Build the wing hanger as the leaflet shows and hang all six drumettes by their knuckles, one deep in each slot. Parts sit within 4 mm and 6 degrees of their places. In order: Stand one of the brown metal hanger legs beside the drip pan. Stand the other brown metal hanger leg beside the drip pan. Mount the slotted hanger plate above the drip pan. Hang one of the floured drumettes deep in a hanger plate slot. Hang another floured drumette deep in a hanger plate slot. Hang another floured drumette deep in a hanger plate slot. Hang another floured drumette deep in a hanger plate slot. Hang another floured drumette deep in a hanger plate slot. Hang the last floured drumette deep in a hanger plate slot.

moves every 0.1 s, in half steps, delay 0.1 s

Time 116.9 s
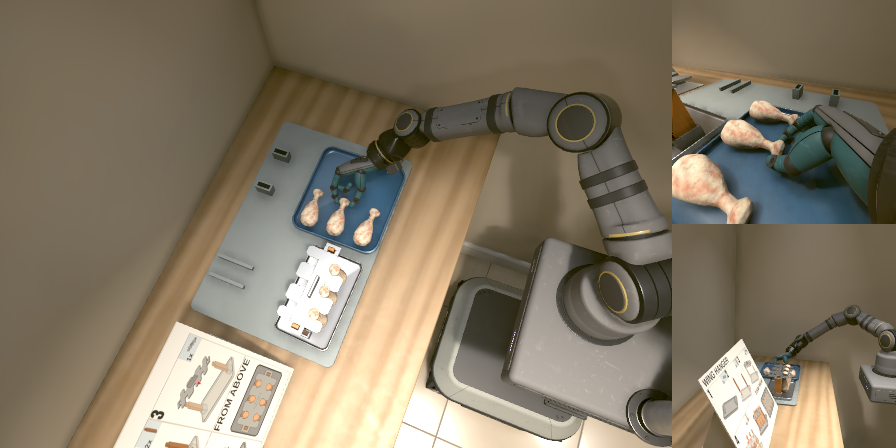C569 R486735350477571433406500533011t513522604i513556605m506537562e583662349

Ri500496500
Rt500501500i500498500
R500490500t500504499i501495499m500500498
R499474498m500500497
R498454494500502500500t500506498i501494498
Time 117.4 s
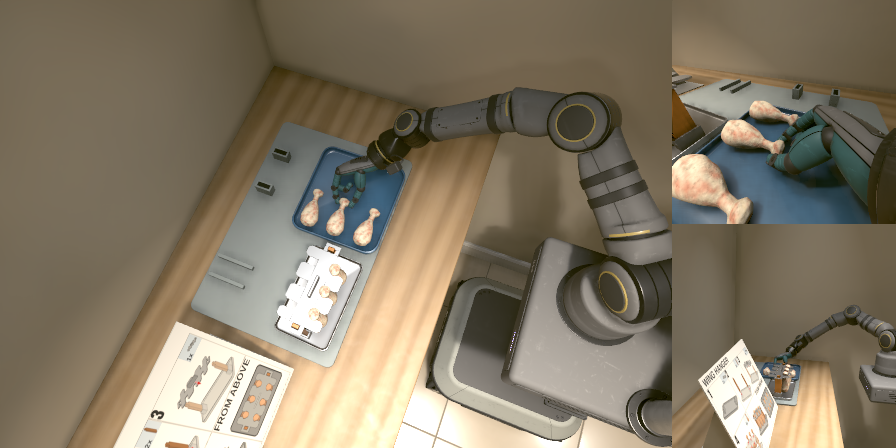C569 R486735350477571433406500533009t513524605i513554606m506537562e583662349

R497440493500506500500m500500497
R496434491501514497500t500506499
R498434490502524495500m500500497
R499436492504534494500
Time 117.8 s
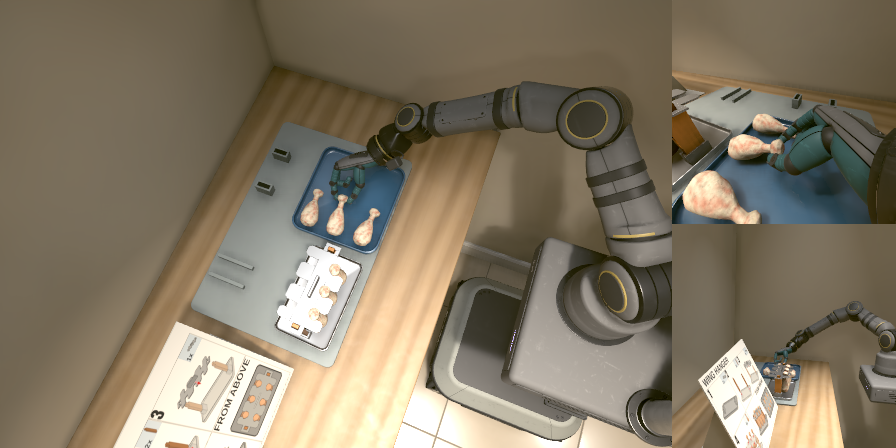C569 R485728349475571434406501535008t513524604i513553605m506537559e585655346

R501434491504540494500
R494434490504544494500
R484434485501546497500
R462436480496546501500
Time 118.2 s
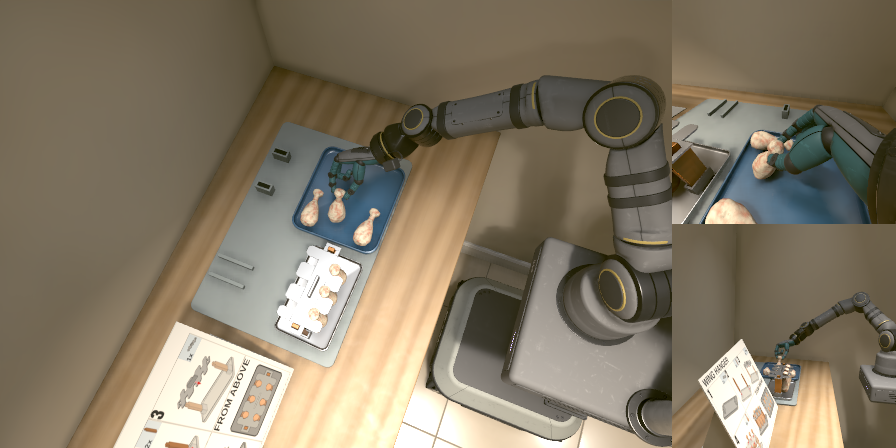C569 R485717348466573441415502552008t512524605i513553605m506537557e588643340

R441440474491544510500
R422446470487542516500
R412450467484540521500
R410456462483538524500
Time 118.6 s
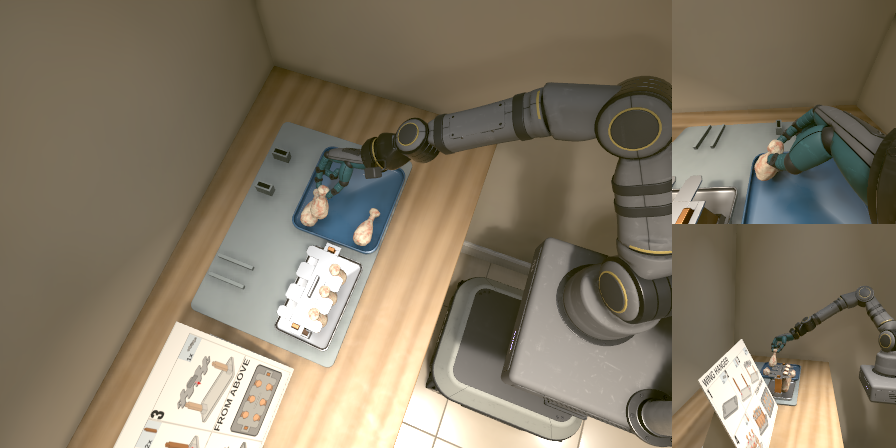C569 R478707345450571450431503572008t512524605i513553605m506537557e586636333

R416464455483538524500t502506499m500500499e465540520
R425476443484540521500e456540515
R432486430487542516500
R438494421493542505500
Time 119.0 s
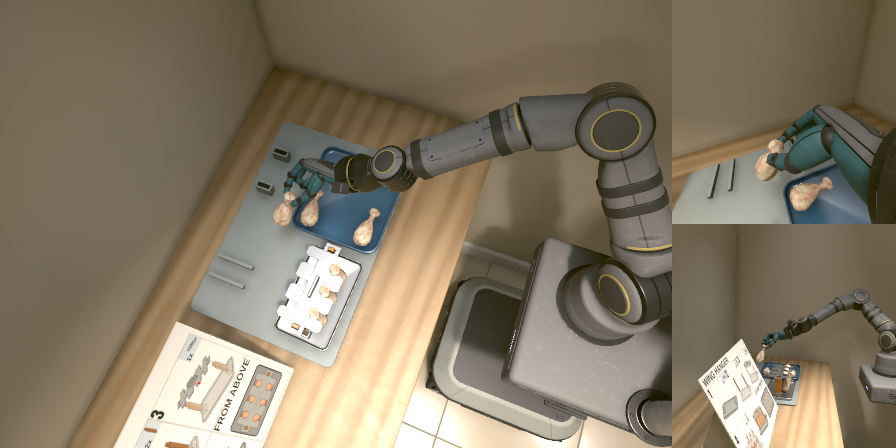C569 R461699337430558458451503587008t513524605i513553605m506537556e580641335

R447498422500540489500e418502443
R457502420505536474500e418498431
R468510418509532467500e422506429
R481518411509530462500
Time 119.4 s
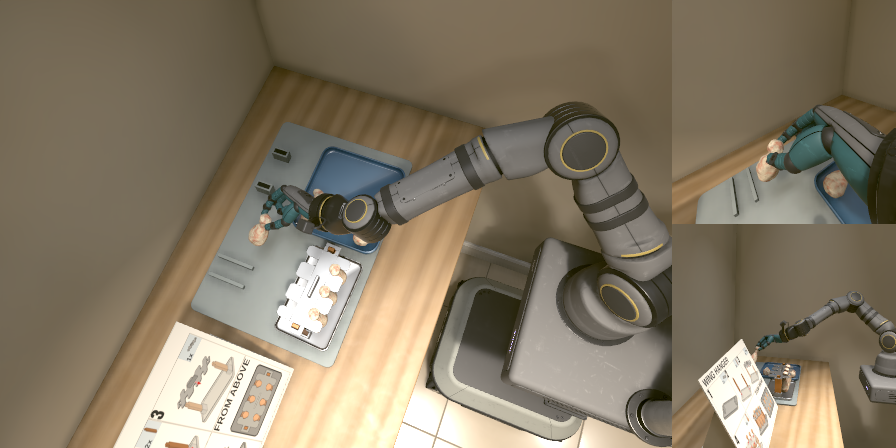C569 R452699325424559474472505596008t513524605i513553605m506537556e567642328

R490530407509530462500
R497532403509530462500
R499536402508530465500
R500534410507528467500
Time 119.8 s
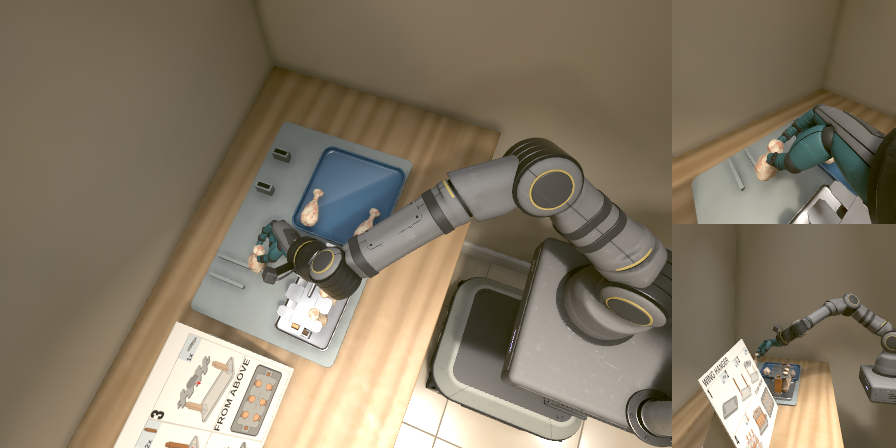C569 R449703311435575490490504599008t513524605i513553605m506537556e555646316

R503530424506524472500
R508526443505518479500
R517524461504510488500
R519520478
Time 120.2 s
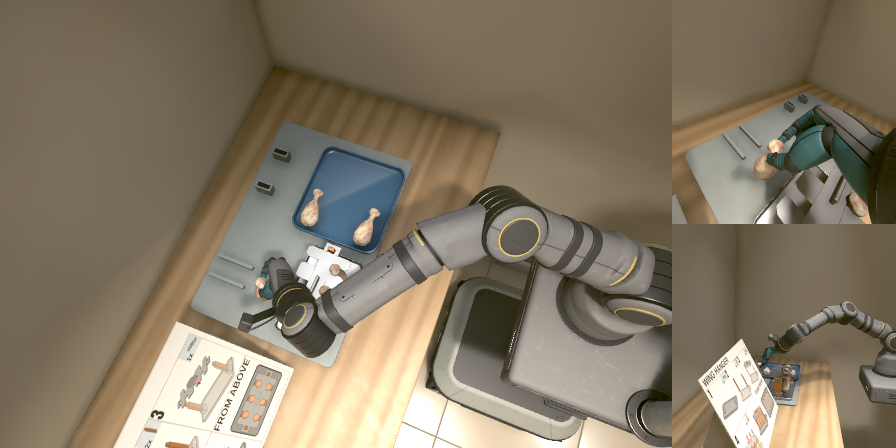C569 R450709298448585501504501600008t513524605i513553605m506537556e545654303

R516512492
hold
hold
hold
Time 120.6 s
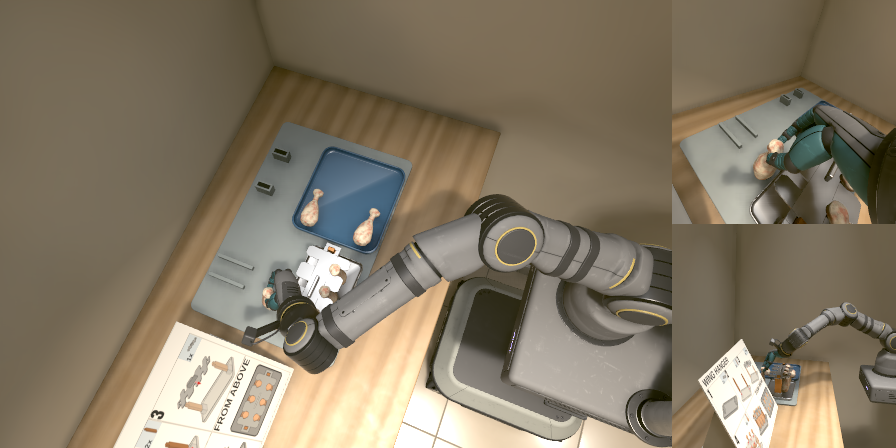C569 R452712295450586503506500600008t513524605i513553605m506537556e544654302

R511500496499500498500
R524502491
R535502486
R541502484
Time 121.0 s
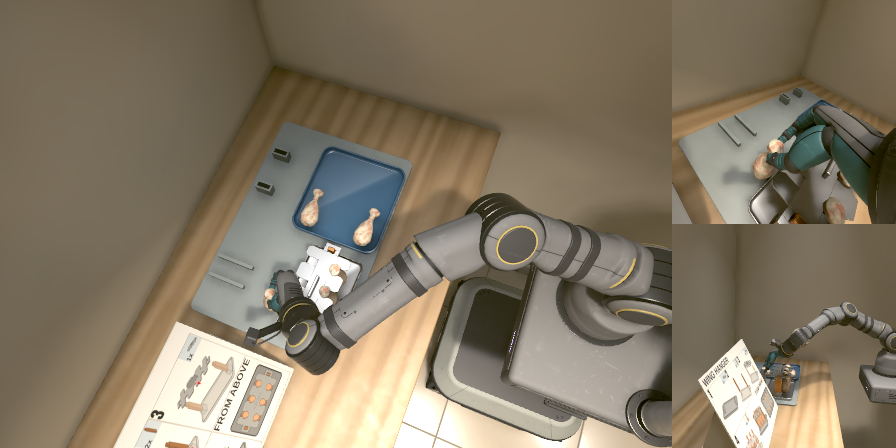C569 R453712294450587503506500600008t513524605i513553605m506537556e545653302

R545500483500502500500
R543500484
R534502487
R522506491t500505499i500496500
